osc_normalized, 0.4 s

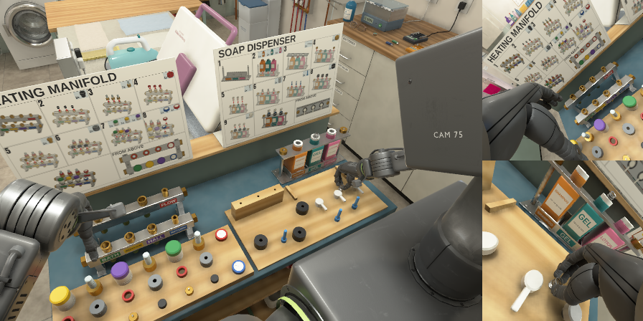R 468 -364 32, 0 0 -100, 100 0 0, 9, tips 13 29 104, 20 51 105, 5 51 105, -8 34 54, -18 33 48. L 401 347 332, 0 0 -100, -100 0 0, 81, tips 13 10 103, 18 -89 104, 3 -90 105, -11 -90 102, -24 -88 86. Base. Camera 17 250 794, 64 -33 -69, -45 -89 1

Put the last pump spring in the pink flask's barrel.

[0.117, -0.037, 0.206, 0.000, 0.000, 0.000, 1.00, 0.000, 0.000, 0.000, 0.000, 0.000, 0.000, 0.000, -0.007, -0.004, 0.000, 0.003, -0.016, -0.004, 0.001, -0.008, 0.000, 0.000, 0.000, 0.000, 0.000, 0.000, -1.00, 0.000, 0.000, 0.000, 0.000, 0.000, 0.000, 0.000, 0.000, 0.000, 0.000, 0.000, 0.000, 0.000, 0.000, 0.000, 0.000, 0.000, 0.000]
